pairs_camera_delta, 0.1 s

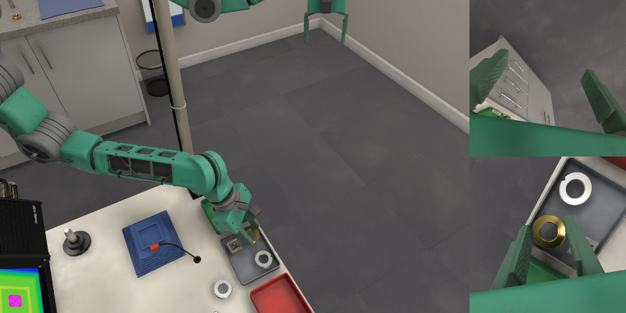R 47 200 846, 47 69 56, -33 72 -61, 43. L 292 -384 1067, 10 76 64, 96 10 -27, 104. Base. Camera 1711, -1 -65 -76

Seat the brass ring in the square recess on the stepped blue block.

R: position x=-14 y=-23 z=-29 rotation rx=+0.1 ry=+3.2 rz=+3.8 grip=-9 | base forward=+0 left=+0 turn_left=+0.0
